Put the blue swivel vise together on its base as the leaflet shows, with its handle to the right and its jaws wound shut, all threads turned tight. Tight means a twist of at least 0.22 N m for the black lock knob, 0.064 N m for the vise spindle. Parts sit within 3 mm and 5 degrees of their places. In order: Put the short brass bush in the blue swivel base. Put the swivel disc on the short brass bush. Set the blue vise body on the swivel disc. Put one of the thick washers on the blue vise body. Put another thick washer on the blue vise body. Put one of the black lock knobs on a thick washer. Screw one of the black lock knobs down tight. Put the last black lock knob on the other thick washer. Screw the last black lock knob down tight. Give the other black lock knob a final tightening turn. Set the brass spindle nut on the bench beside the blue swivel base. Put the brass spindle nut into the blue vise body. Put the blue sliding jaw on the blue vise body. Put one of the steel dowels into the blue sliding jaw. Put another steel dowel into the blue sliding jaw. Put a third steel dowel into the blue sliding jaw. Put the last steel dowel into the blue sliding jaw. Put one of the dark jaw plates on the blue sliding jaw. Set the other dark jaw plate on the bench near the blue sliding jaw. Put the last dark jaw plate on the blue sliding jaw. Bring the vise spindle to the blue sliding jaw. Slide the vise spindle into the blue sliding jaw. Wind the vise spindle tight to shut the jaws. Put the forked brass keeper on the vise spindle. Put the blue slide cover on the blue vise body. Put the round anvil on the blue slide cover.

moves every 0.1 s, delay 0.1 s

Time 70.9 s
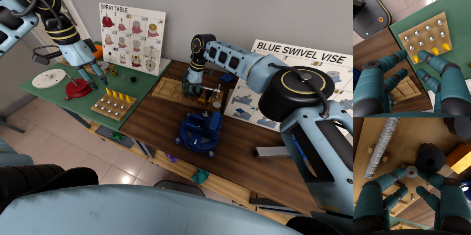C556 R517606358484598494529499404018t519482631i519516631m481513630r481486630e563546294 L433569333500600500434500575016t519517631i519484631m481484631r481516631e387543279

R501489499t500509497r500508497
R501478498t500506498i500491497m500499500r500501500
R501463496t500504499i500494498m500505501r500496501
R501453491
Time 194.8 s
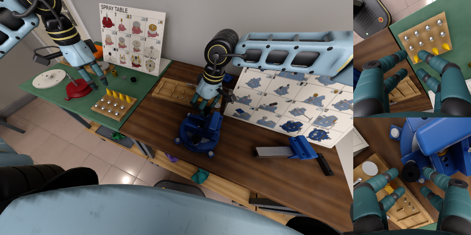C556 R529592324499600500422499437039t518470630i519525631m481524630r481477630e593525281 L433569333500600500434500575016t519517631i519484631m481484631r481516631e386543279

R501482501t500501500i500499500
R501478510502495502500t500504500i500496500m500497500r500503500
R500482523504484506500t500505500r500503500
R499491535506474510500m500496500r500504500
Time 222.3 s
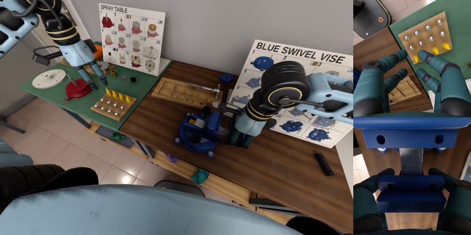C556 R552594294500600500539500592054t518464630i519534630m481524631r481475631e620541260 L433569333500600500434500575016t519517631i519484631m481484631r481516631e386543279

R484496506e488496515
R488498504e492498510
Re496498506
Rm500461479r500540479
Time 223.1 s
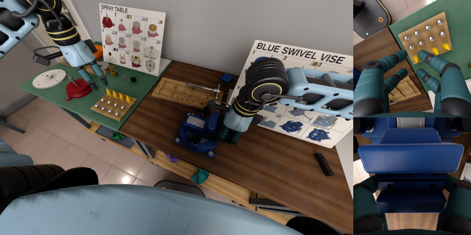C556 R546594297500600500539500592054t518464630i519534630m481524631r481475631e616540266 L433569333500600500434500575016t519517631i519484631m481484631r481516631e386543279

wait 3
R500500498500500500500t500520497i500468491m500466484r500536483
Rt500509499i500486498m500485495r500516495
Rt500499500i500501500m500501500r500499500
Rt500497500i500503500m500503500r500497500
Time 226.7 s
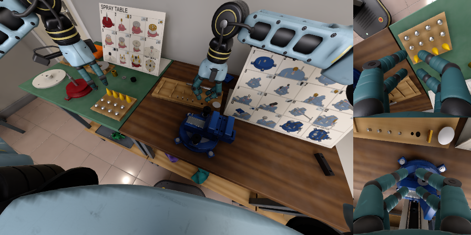C556 R527580330490599492596507472011t518486629i519513629m481514629r481486629e591530284 L433569333500600500434500575016t519517631i519484631m481484631r481516631e386543280

R485512528495536499500
R485516527495535499500
R488526521496528499500
R492536514498520499500
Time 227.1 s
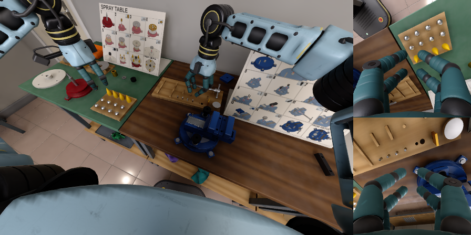C556 R521584341487599490574502433017t518483631i519516631m481516631r481484631e580532289 L433569333500600500434500575016t519517631i519484631m481484631r481516631e386543279

R496538507499511500500
R499533503500505500500
R501521500
R501510499
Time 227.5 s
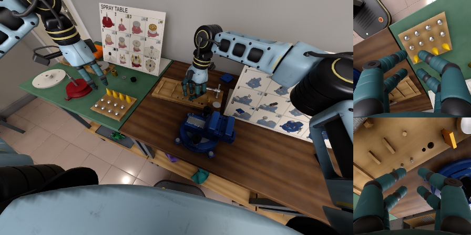C556 R519597345486598489560500420018t518483631i519517631m481516631r481483631e576539291 L433569333500600500434500575016t519517631i519484631m481484631r481516631e386543279

hold
hold
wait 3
R501499498
R502499498
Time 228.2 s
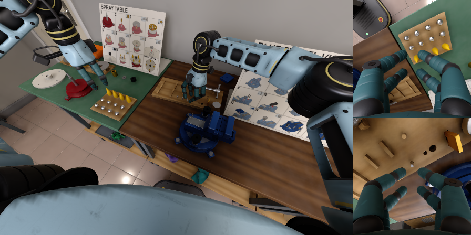C556 R519600345486598489560500420018t518483631i519517631m481516631r481483631e576540292 L433569333500600500434500575016t519517631i519484631m481484631r481516631e386543279

hold
hold
hold
R500505499
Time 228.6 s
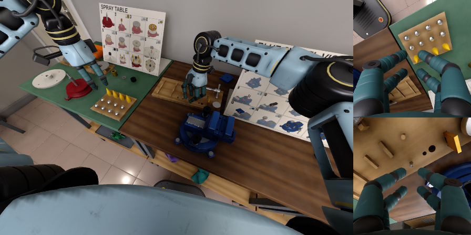C556 R519600345486598489560500420018t518483631i519517631m481516631r481483631e576540292 L433569333500600500434500575016t519517631i519484631m481484631r481516631e386543279

R499511499
R499516499
R500516498t500505500i500495500m500495500r500505500
R501511498
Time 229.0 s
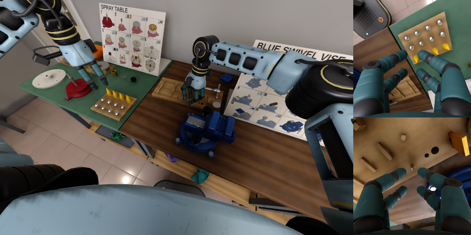C556 R519603345486598489560500420018t518483631i519517631m481516631r481483631e576541292 L433569333500600500434500575016t519517631i519484631m481484631r481516631e386543279

Rt500505500i500495500m500495500r500505500
Rt500506500i500495500m500495500r500505500
Rt500505500i500495500m500495500r500505500
Rt500506500i500495500m500495500r500505500
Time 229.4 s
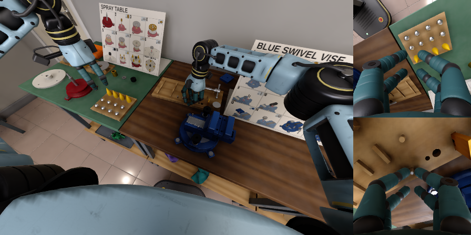C556 R519606345486598489560500420007t518489631i519512631m481511631r481488631e576543292 L433569333500600500434500575016t519517631i519484631m481484631r481516631e386543279

Rt500501500i500500499m500495500r500505500
Rt500503499i500497499m500498499r500502499
Rt500505497i500492496m500494497r500506497
Rt500509496i500486495m500490495r500510495
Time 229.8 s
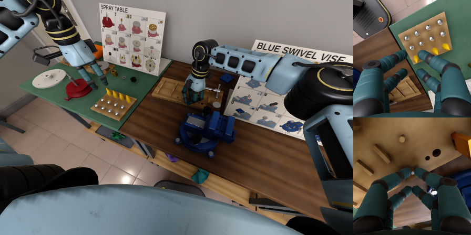C556 R519606345486598489560500420003t518492632i519511631m481507631r481493631e576543292 L433569333500600500434500575016t519517631i519484631m481484631r481516631e386543279

R501498499i500485493m500488494r500511494
R501489499t500509496
R502477497501502500500i500486494r500511495
R506466486501510501500
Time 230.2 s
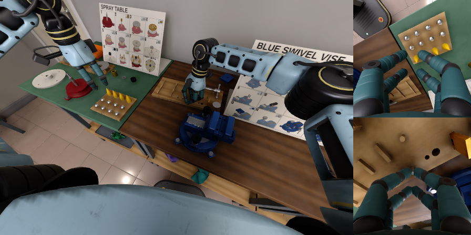C556 R519604345486598489560500420001t518492631i519509631m481506630r481494630e576542292 L433569333500600500434500575016t519517631i519484631m481484631r481516631e386543279

R512460473501519501500e534470484
R519457462501528502500
R522457456501534503500
R523458453500536504500
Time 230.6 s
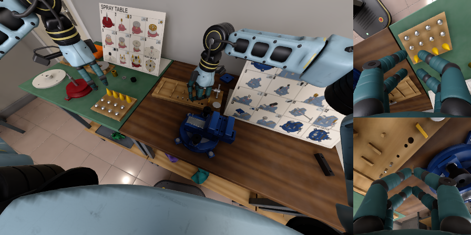C556 R523590336483598496538503408001t518493631i519509631m481506630r481494630e587533287 L433569333500600500434500575016t519517631i519484631m481484631r481516631e386543279

R523458452499537505500
R523459451498537505500
R522461452498536506500
R521472455498533507500
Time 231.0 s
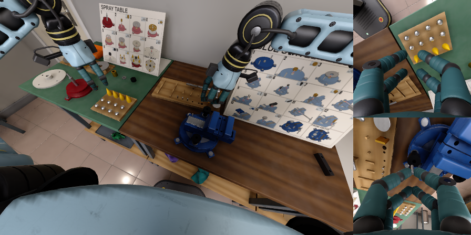C556 R531575319477597506492504400001t518493631i519509631m481506630r481494630e604523273 L433569333500600500434500575016t519517631i519484631m481484631r481516631e386543279

R519486462498528506500
R512504475497518504500
R506516488498509502500
R502516496
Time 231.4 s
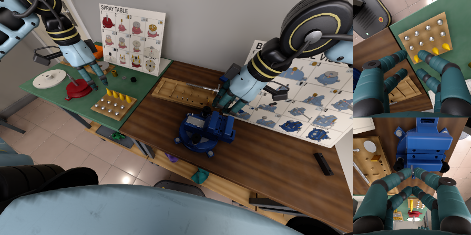C556 R537571308473596512462501408001t518493631i519509631m481506630r481494630e615522259 L433569333500600500434500575016t519517631i519484631m481484631r481516631e386543280

R500508498499500500500
R500502498
hold
hold
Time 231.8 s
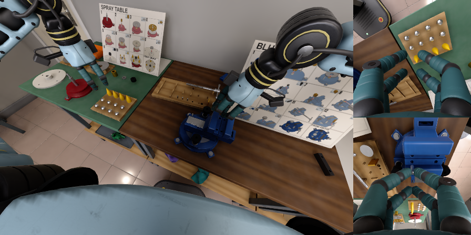C556 R537574307473596512461500408001t518493631i519509631m481506630r481494630e616523259 L433569333500600500434500575016t519517631i519484631m481484631r481516631e386543280

hold
R500501500
R500503500
R500504499499501500500
R501505499
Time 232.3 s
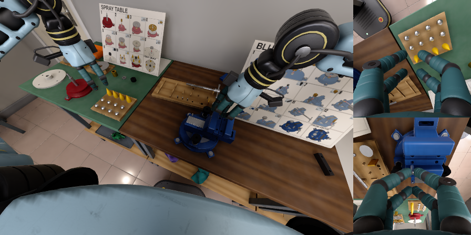C556 R537575308473596511461500408001t518493631i519509631m481506630r481494630e616523259 L433569333500600500434500575016t519517631i519484631m481484631r481516631e386543280

R501505499e499498500
R501505499
R500503499500500501500
R500503499
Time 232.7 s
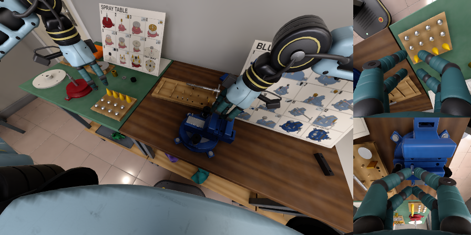C556 R537577308474596511460499408001t518493631i519509631m481506630r481494630e616523259 L433569333500600500434500575016t519517631i519484631m481484631r481516631e386543280

R500503499
R501503499
R500502499500500499500
R500502499
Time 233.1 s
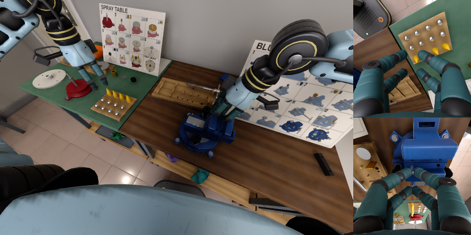C556 R537578308473596510460499408001t518493631i519509631m481506630r481494630e616524259 L433569333500600500434500575016t519517631i519484631m481484631r481516631e386543280

R500502499
hold
hold
hold
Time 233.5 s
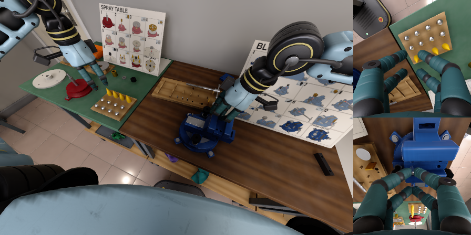C556 R537579308474596510460499408001t518493631i519509631m481506630r481494630e615524260 L433569333500600500434500575016t519517631i519484631m481484631r481516631e386543280

Rt500506497i500489495m500492496r500508496
Rt500502499i500496499m500497499r500503499
Rt500499500i500501500m500501500r500499500
Rt500497500i500503500m500503500r500497500
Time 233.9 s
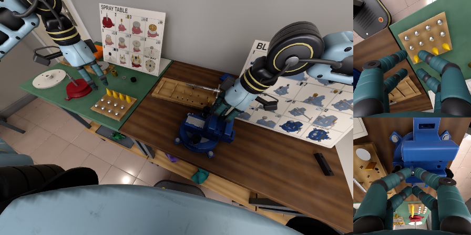C556 R537579308474596510460499408001t518492631i519510631m481506630r481494630e615524260 L433569333500600500434500575016t519517631i519484631m481484631r481516631e386543280

Rt500495500i500505500m500505500r500495500
Rt500492499i500508499m500508500r500493500
Rt500494500i500504500r500493501
Rt500497500
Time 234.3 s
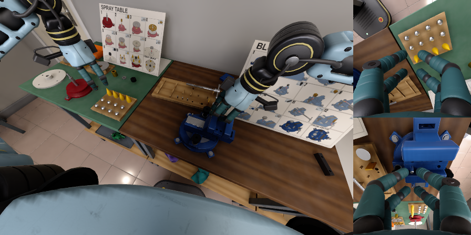C556 R537579308474596510460499408011t518487631i519514631m481511631r481489631e615524260 L433569333500600500434500575016t519517631i519484631m481484631r481516631e386543280

R500498499
R500489499m500502500
R499480502t500499500i500501500m500502500r500498500
R492479514499500499500
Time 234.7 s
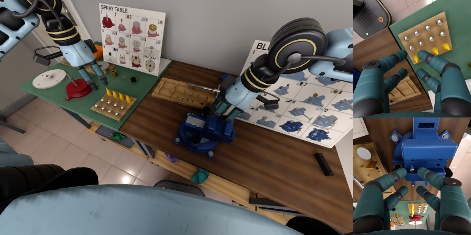C556 R537577308474596510460499408016t518484631i519516631m481516631r481485631e615523260 L433569333500600500434500575016t519517631i519484631m481484631r481516631e386543280

R484486528499499498500
R477503540499499497500
R474520546499500497500
R473530548499500497500
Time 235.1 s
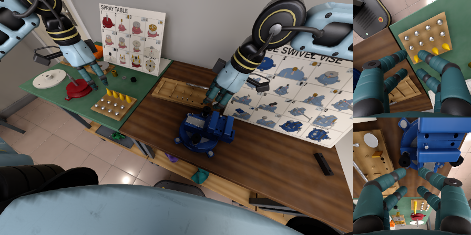C556 R531574319476597508461499408018t518483631i519517631m481517631r481483631e608520267 L433569333500600500434500575016t519517631i519484631m481484631r481516631e386543280

R472533547500500497500
R472533547501500497500
R473534547501500497500
R474533546501500497500
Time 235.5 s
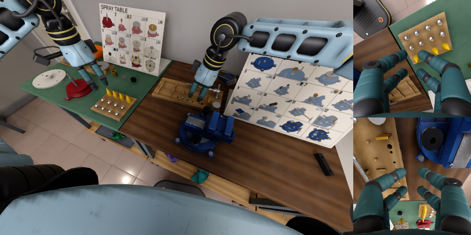C556 R521585336480598506461498408018t518483631i519517631m481517631r481483631e592524281 L433569333500600500434500575016t519517631i519484631m481484631r481516631e386543279

R476531543501500497500
R483527531
R490523518501501499500
R497515507
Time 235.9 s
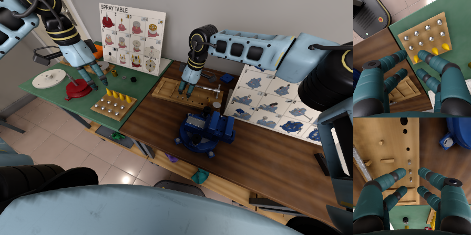C556 R513596350484598505462499408018t518483631i519517631m481517631r481483631e575533290 L433569333500600500434500575016t519517631i519484631m481484631r481516631e387543279

hold
hold
hold
hold
R501506499
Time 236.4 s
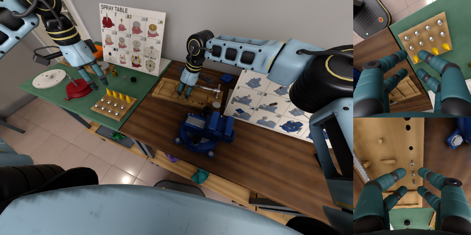C556 R512599352484598506461499408018t518483631i519517631m481517631r481483631e572535291 L433569333500600500434500575016t519517631i519484631m481484631r481516631e386543279

R501513498
R501518498
R500518498501500500500
R500512499
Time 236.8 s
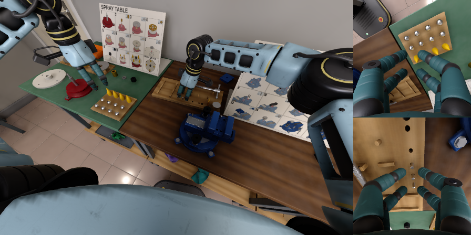C556 R512603351484598506461499408018t518483631i519517631m481517631r481483631e573537292 L433569333500600500434500575016t519517631i519484631m481484631r481516631e386543279

hold
hold
Rt500505500i500494500m500496500r500506500
hold
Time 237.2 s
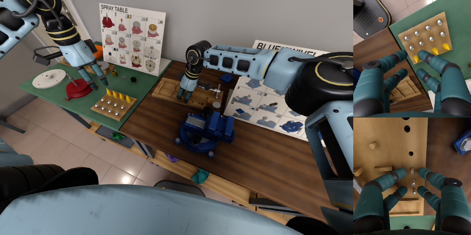C556 R512606351484598507461500408018t518483631i519517631m481517631r481483631e572538292 L433569333500600500434500575016t519517631i519484631m481484631r481516631e386543279

Rt500505500
Rt500505500i500494500m500496500r500506500
Rt500505500i500494500m500496500r500506500
R501500498t500505500i500494500m500496500r500506500
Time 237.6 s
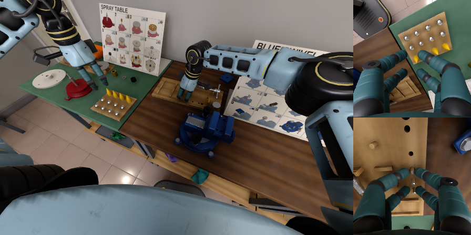C556 R512606351484598507461500408007t518488631i519511631m481513631r481489631e572538292 L433569333500600500434500575016t519517631i519484631m481484631r481516631e386543279

Rt501500500i500499500m500496501r500505500
Rm500496500
R501500499t500500499i500500499m500495500
Rt500504499i500495498m500497499r500503498
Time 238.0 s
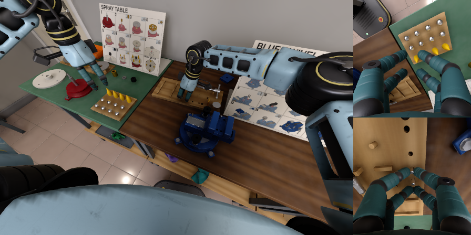C556 R512606351484598507461500408004t519489632i519509632m481509631r481495632e573538292 L433569333500600500434500575016t519517631i519484631m481484631r481516631e386543279

Rt500507498i500490496m500493497r500508496
Rt500509496i500485494m500489494r500513493
R501498499t500509496i500485493m500488493r500514493
R501490499i500485493m500488494
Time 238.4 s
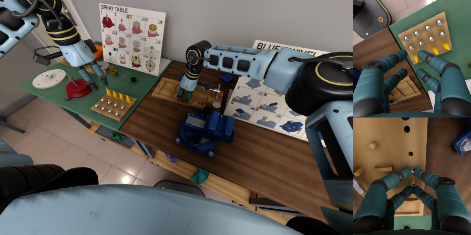C556 R512606351484598507461500408001t519491631i519508631m481507631r481495631e573538292 L433569333500600500434500575016t519517631i519484631m481484631r481516631e386543279

R501480498
R502466495
R504456490e506476493
R508453478501500501500e518471488
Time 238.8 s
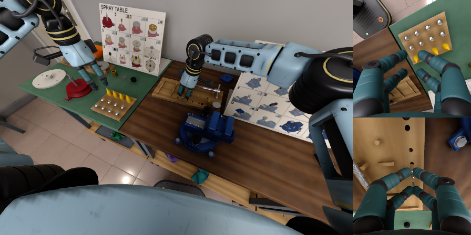C556 R512600351484598507461500408001t519491631i519508631m481507630r481496631e573535291 L433569333500600500434500575016t519517631i519484631m481484631r481516631e386543279

R513457466501500502500e531471482
R517464455501500503500e540475478
R520471449500500503500e543479474
R521475446500500503500e543483471
